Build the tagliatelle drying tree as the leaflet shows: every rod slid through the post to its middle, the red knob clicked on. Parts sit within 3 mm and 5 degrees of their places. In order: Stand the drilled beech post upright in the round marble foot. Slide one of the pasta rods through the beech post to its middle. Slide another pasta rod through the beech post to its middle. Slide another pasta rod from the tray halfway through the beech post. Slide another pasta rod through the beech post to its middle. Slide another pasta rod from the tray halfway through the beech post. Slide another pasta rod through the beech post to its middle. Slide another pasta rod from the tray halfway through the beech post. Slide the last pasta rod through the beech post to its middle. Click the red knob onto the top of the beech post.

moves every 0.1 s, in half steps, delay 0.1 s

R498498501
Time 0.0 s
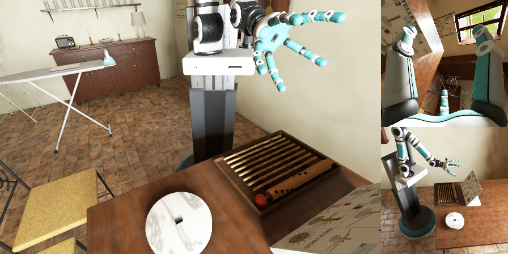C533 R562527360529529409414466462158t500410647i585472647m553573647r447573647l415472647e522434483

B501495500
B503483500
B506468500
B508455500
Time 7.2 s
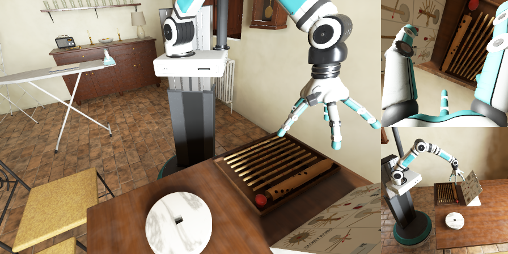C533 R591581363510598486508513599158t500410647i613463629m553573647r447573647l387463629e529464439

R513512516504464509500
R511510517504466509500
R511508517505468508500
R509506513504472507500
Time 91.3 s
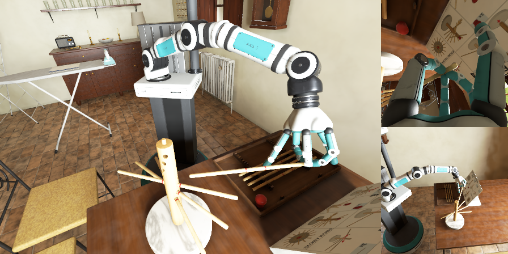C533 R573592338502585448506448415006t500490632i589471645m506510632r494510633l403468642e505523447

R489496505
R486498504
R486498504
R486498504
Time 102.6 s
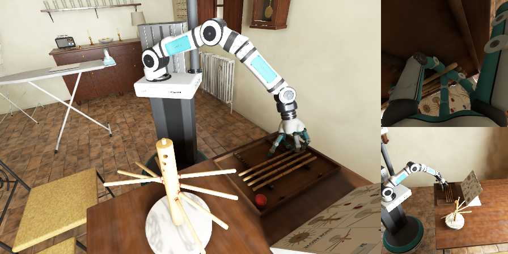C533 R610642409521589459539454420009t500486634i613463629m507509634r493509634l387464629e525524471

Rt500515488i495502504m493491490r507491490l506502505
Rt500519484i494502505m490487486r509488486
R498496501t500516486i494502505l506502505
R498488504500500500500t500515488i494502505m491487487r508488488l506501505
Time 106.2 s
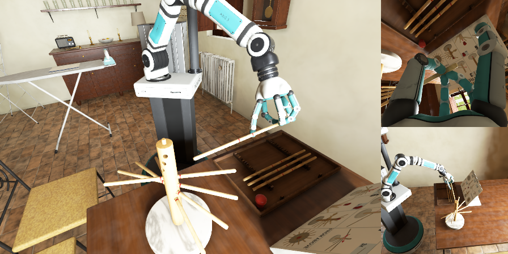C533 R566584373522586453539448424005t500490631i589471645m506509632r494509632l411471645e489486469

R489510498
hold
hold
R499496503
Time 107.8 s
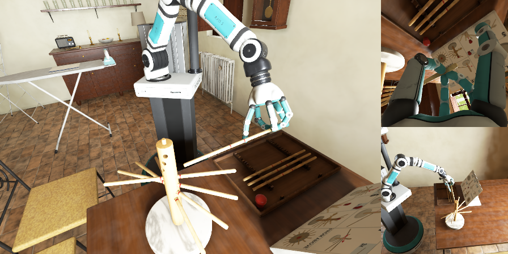C533 R562586371521585452539448424005t500490631i589471645m506509632r494509632l411471645e487485468

R487498499
R488498500
R490500499
R489500498
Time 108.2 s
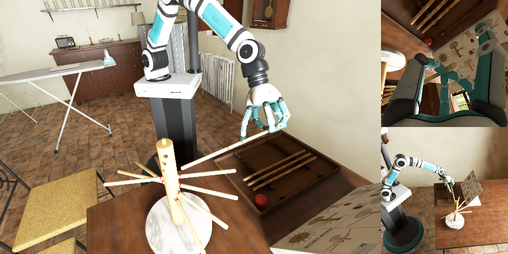C533 R559587370521585452538448424005t500490632i589471645m506509632r494509633l411471645e486485468

R489498498
R489496498
R489498498
R489498498
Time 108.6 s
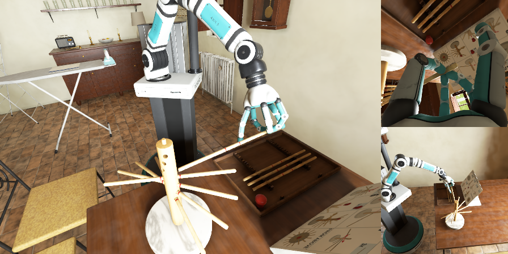C533 R557587369521585452539448424005t500490632i589471645m506509632r494509633l411471645e485485468

R489498498
R489498498
R489496498m490483480r507487488
R493496500
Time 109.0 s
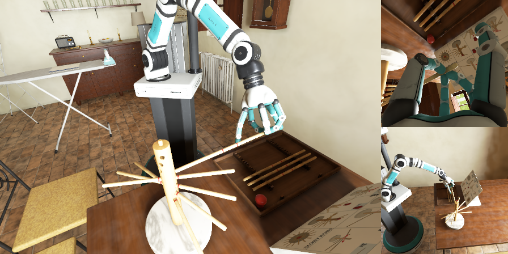C533 R555587368521585452539448424005t500490632i589471645m506509632r494509633l411471645e485485467

hold
R496498501
hold
R498498501
R503498505
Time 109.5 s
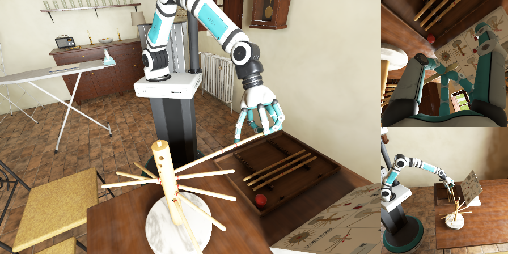C533 R555587368521585452539448424005t500490632i589471645m506509632r495509633l411471645e485485468

R511496510
R517496511
R517498511t500513492m490483479
R515498512
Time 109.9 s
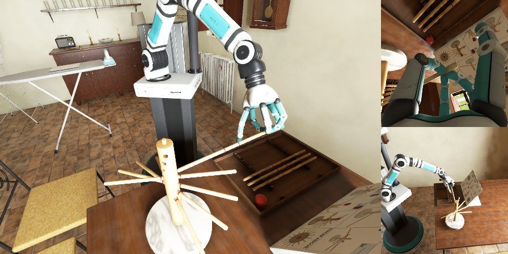C533 R558587369521585452538448424005t500490632i589471645m506509632r494509633l411471645e486485468

R511498510
R506498506
hold
R499496503
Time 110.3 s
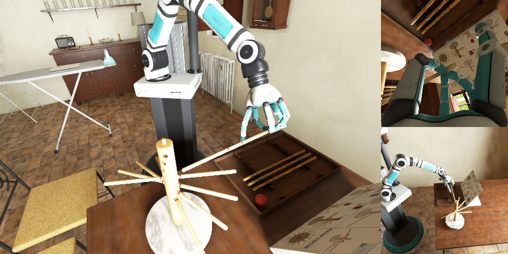C533 R560587370521585452539448424005t500490632i589471645m506509632r494509633l411471645e487485468

hold
hold
hold
Rt500512492m490482478
hold
R498498504
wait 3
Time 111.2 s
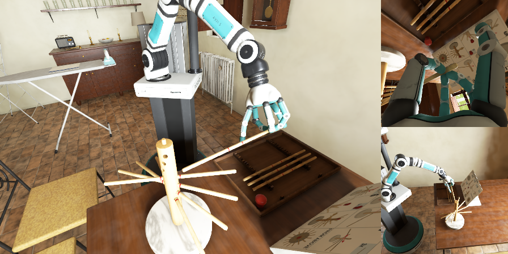C533 R560587371521585452539448424005t500490632i589471645m506509632r494509633l411471645e487485468

R498496504
R494494506
R490490507
R489490505
R491492504
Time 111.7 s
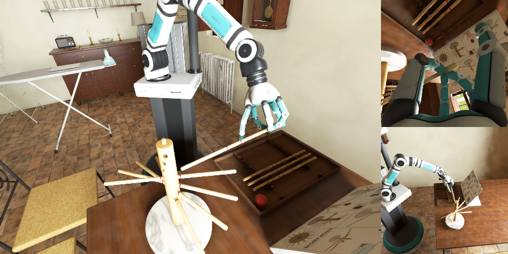C533 R559586371521585452539448424005t500490632i589471645m506509632r494509633l411471645e486484469

R489492502
R488494500
R487496499
R487498499
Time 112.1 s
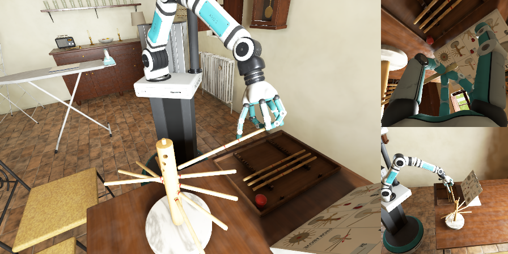C533 R557585371521585452538448424005t500490632i589471645m506509632r494509633l411471645e484483470

R487498499
R489498498m489482477r506486488
R488498496
hold
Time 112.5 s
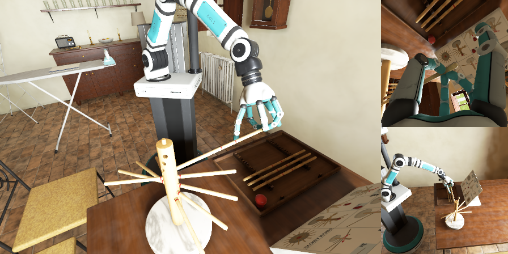C533 R555585370521585452538448424005t500490632i589471645m506509632r494509633l411471645e484483469

R496496501
hold
hold
hold
R494500494
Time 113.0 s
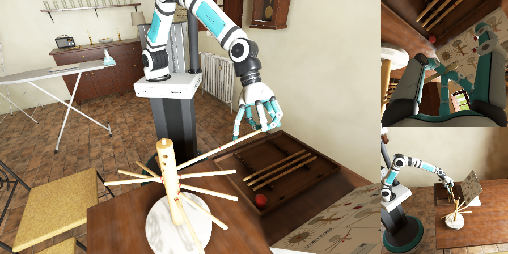C533 R554585370521585452539448424005t500490632i589471645m506509632r494509633l411471645e483483469

R490504488498502501500
R485506481498504501500
R482506480498506501500
R471502481
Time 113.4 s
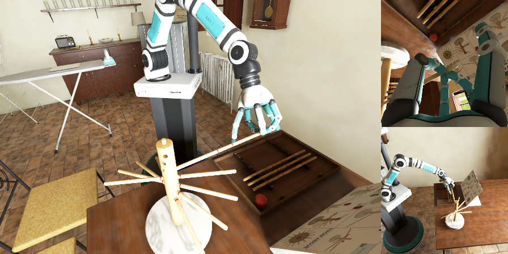C533 R551587366519585451537448423005t500490632i589471645m506509632r494509633l411471645e484484467

R462498482498502501500t500512493m490481476
R450498478
R443498475
R438498471
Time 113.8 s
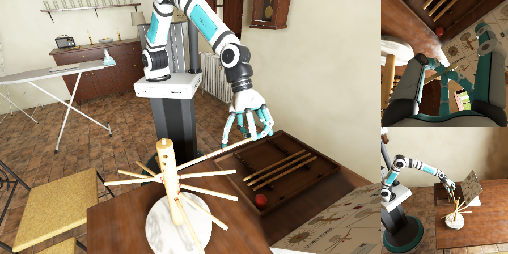C533 R541587360518585451537447423005t500490632i589471645m506509632r494509633l411471645e480484466

R435496470
R434498472
R437498472
R439498473
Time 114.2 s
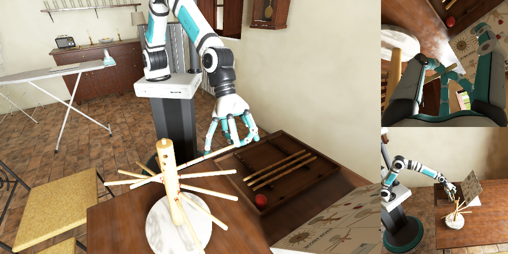C533 R528587354519585451537447423005t500490632i589471645m506509632r494509633l411471645e475483463

R446498476
R454498480
R461498485
R472498490
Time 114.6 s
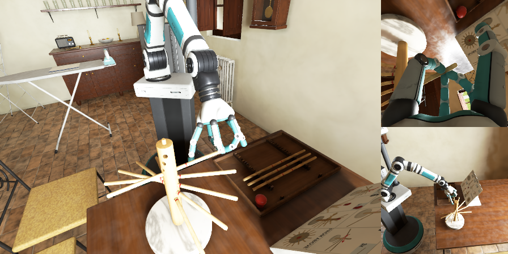C533 R518587349518585451537447423005t500490632i589471645m506509632r494509633l411471645e471483461

R480498494
hold
R496498501
Rm489481475r505486489
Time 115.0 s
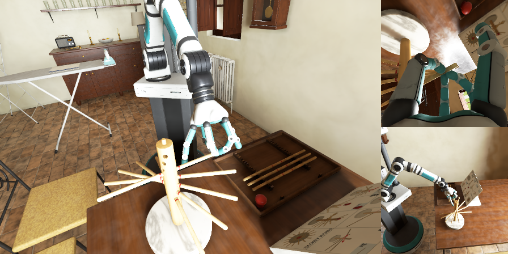C533 R515587347518585451537447423005t500490632i589471645m506509632r494509633l411471645e470483461

hold
Rt500509495m492485485r504490492
Rt500503498m497494494r502496497
Rt500499500m500501500r500501500
hold
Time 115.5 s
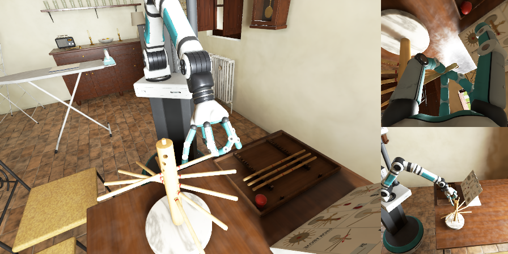C533 R515587347518585451537447423007t500488633i589471645m507509632r494509633l411471645e470483461

Rt500500499m501501500r500501500
Rt500500499m501501499r500501499
Rt500497499m502502499r498502499
Rt500493500i508497496m503505500r496505500l492497496
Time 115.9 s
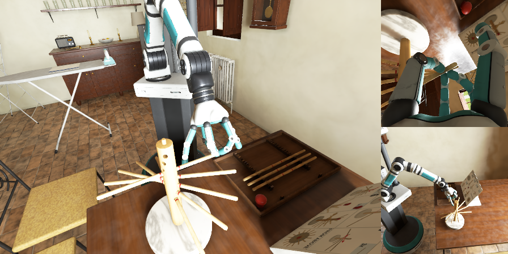C533 R515587347518585451537447423010t500487632i589471645m508511632r493511633l411471645e470483461

Rt500493500i513496492r496505500l485495491
Ri513496492l484495490
Ri513496491r498502500l486496490
Rm501501500l490497492
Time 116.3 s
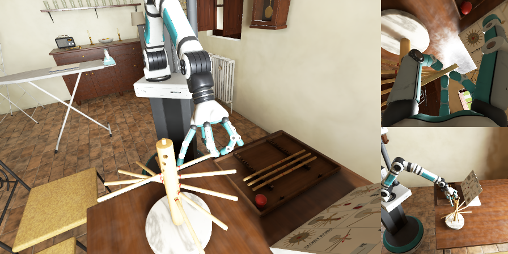C533 R515587347518585451537447423022t500480632i603467637m511515633r489515633l395466636e470483461

R498494504i507497495l493498494
R495486508i506498495l495498496
R495478515t500502500i505498496m499499500r501499500
R506472520t500501499i502499498m499499499r501499499
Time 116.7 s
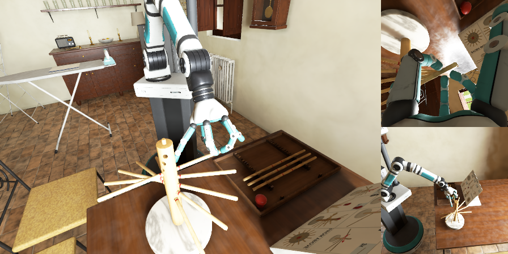C533 R515585349518585451537447423023t500480632i611464630m511515632r489516633l387463629e470482463

R520468523t500504498i498501502m498497498r503496498l503501502
R542468528t500501500i500500499m500499500r500499500l501500500
R563468535t500500501i501500499m500500501l499500499
R583472546r499501501
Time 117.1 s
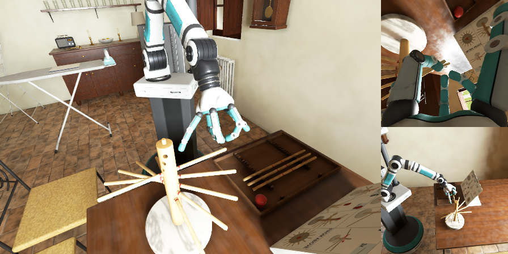C533 R524579354518585450537447423018t500483632i611464630m510514632r490513632l389464630e471480467

R593480554502498499500
R598494563504498499500
R597510565
R596528566503498501500
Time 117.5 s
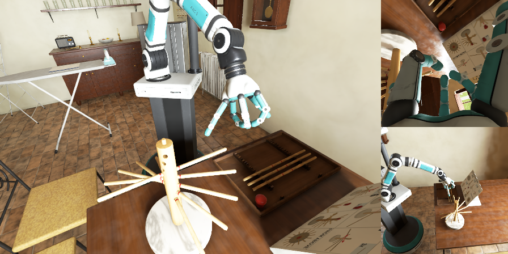C533 R545578367518586452537449422019t500482632i613463629m510514633r490514632l387463629e478480471

R594542563503498498500
R589554559503498498500
R583562558
R582566556502498499500
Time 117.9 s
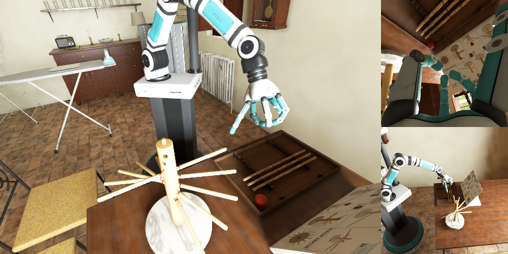C533 R564589380519587454538450422019t500482632i613463629m510514633r490514632l387463629e489485471

R582566556503498498500
R582566556
R580568557503498501500
R580568557503498501500
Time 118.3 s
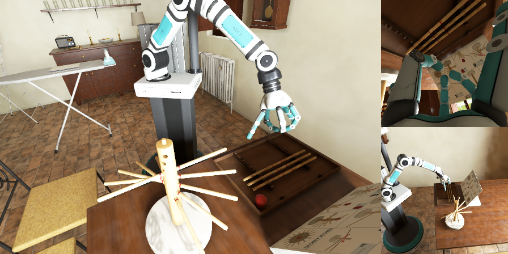C533 R583604392519588456539452421019t500482632i613463629m510514633r490514632l387463629e502494471

R581568555503498498500
R580566553
R577564552502498499500
R568556549502498499500
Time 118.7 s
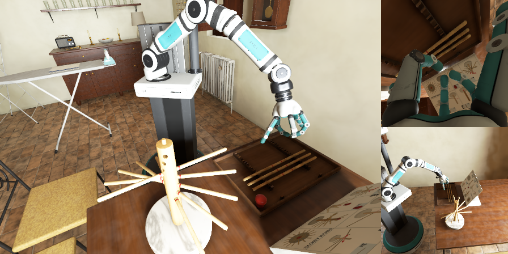C533 R600619403520589458539453421019t500482632i613463629m510514633r490514632l387463629e514506472

R557550539502498499500
R541542523
R527538509502500499500
R518532498
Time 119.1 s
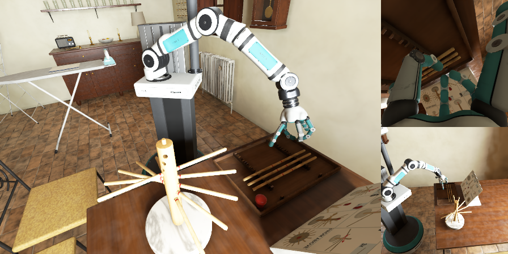C533 R610629408520589459539454420019t500482632i613463629m510514633r490514632l387463629e522516473

R510528493
R502516496
hold
hold
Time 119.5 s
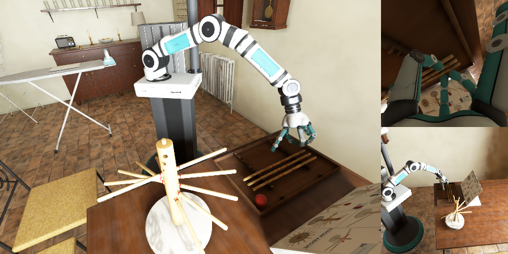C533 R612634407520589459539455420019t500482632i613463629m510514633r490514632l387463629e523520472

hold
hold
R499510496
R501520490
R501524487
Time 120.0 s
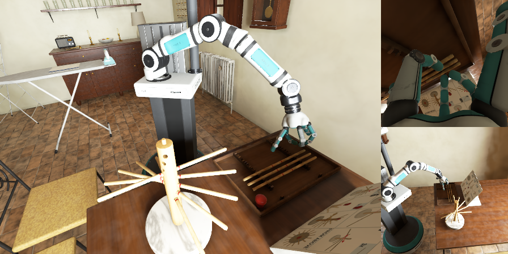C533 R612634407520589459539454420019t500482632i613463629m510514633r490514632l387463629e523521472

R502520489
R502518492
R503516493
R501514494
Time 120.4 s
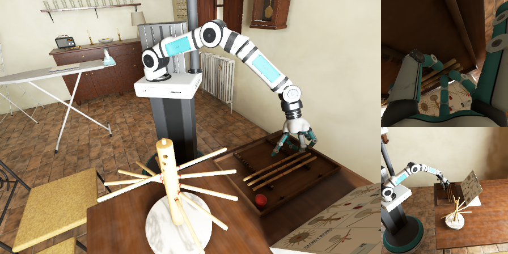C533 R613640404520589459539455420019t500482632i613463629m510514633r490514632l387463629e525527470

R501510494
R501506497
hold
hold
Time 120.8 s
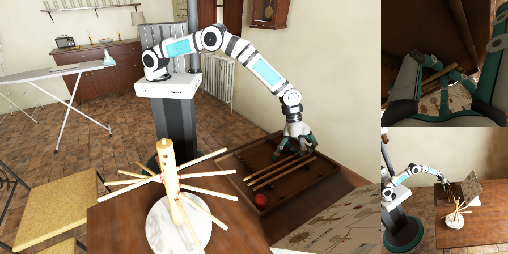C533 R613643403520589459539455420019t500482632i613463629m510514633r490514632l387463629e525529469

Rt500501500m499499500r501499500
Rt500505500m497496500r503496500
hold
Rt500505500m497496500r503496500
Rt500505500m497496500r503496500
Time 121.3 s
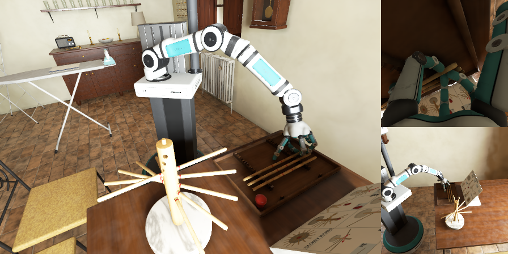C533 R613642403520589459539455420011t500487632i613463629m508511633r492510633l387463629e525529469

Rt500501500m497496500r503496500
Rt500503497m498497497r502498497l501500501
Rt500509492i496501504m495493492r505493492l505501504
Rt500515486i494502505m492489487r508489487l506502505
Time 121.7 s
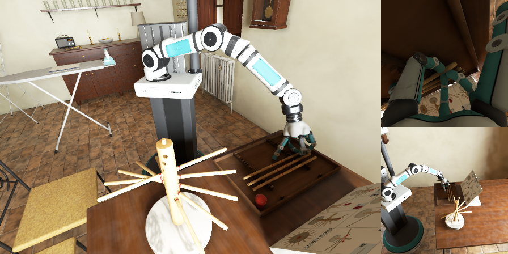C533 R613642403520589459539455420007t500488632i612464630m507509633r493509632l388464630e525529469

Rt500516486i494502505m491488487r509488487l506502505
R497496502t500515487i494502505r510487487l506502505
R497490502t500515488i494502505l506502505
R496480505i494502505r509487487l506502505
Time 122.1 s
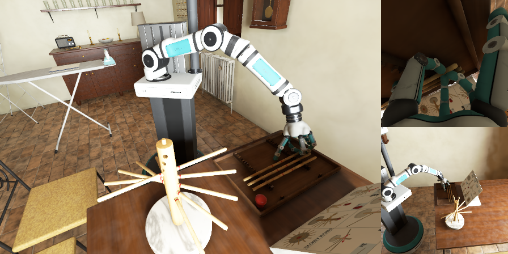C533 R613642403520589459539455420006t500490631i605466636m506509632r494509632l394466635e525529469

R497470507i494502504l506502504
R495464508i494502504l506502504
R496456505l507502504
R497450502i495502503m492487488l507502504
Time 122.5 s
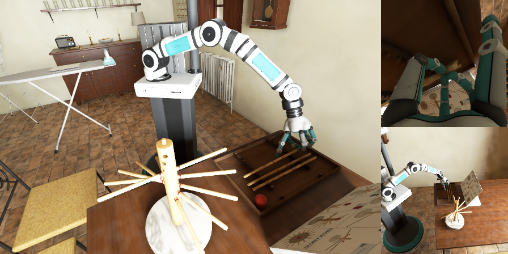C533 R613635405521589459539454420006t500490631i598468641m506509632r494509632l401468640e524523470

R498452501l507502504
R498462501i497501502r509486486l507502504
R498478501i497501501
hold
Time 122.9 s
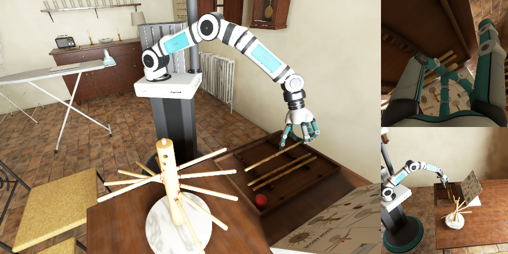C533 R613627405521589459539454420006t500490631i594470643m506509632r494509632l409470644e522518471

hold
Rt500514488i497501501l501500500
hold
R491488501
R483474499498498501500
R473456499498496501500
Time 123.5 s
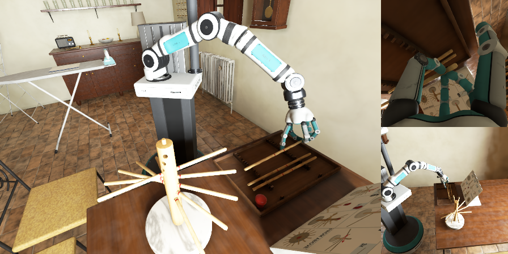C533 R612626404520589459539454420006t500490631i590471645m506509632r494509632l411471645e521516471

R464442500498496501500
R457428500498496501500
R452418500498494501500
R450410499498494501500
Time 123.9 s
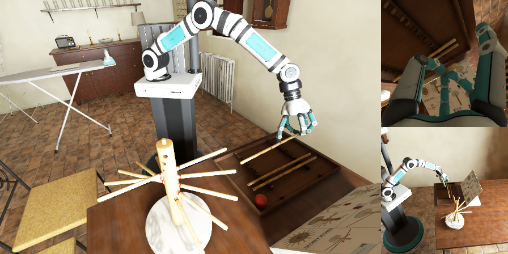C533 R604613404521588459542453422006t500490631i590471645m506509632r494509632l411471645e512502474

R448408498498494501500m492487489r509486485
R450406499498494501500
R452406500498494501500
R450410499500494500500
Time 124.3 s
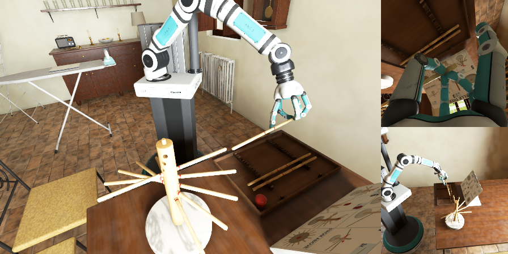C533 R593593404524588458546452425006t500490631i590471645m506509632r494509632l411471645e500488478

R440416499500492500500
R423436495498490501500
R408466491498488501500
R399490487499488498500m493487490r510485484
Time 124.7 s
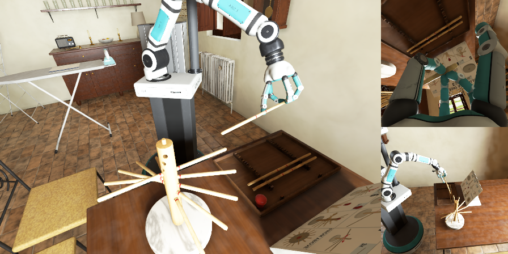C533 R582578403526587459550451428006t500490631i590471645m506509632r494509632l411471645e489480482

R396498484499486498500
R398498483497484499500
R401498483497484499500
R412500493497484499500
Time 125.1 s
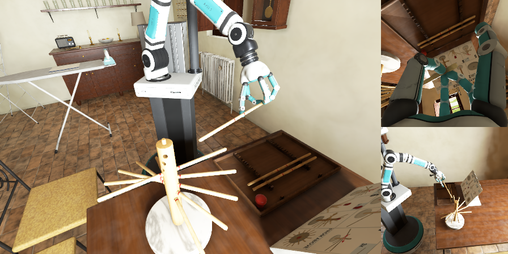C533 R558577399532586461558450436005t500490631i590471645m506509632r494509632l411471645e473472486

R428504511496484498500
R449510517497486499500
R468516506500492500500
R486516497
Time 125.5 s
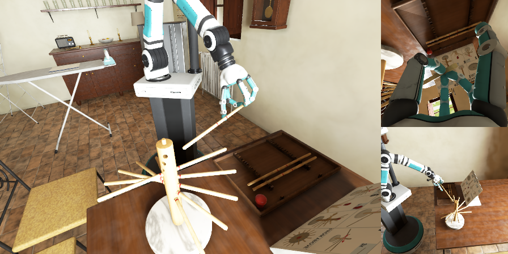C533 R544579400538585464564448443005t500490631i590471645m506509632r494509632l411471645e466470489

R493508497
hold
hold
R498498501t500514489r510485483
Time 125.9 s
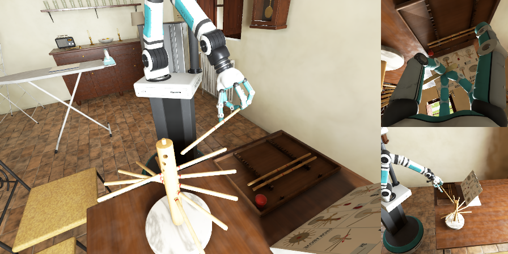C533 R543581400538585464564448443005t500490631i590471645m506509632r494509632l411471645e467470489

hold
hold
hold
R497498499
R493498497
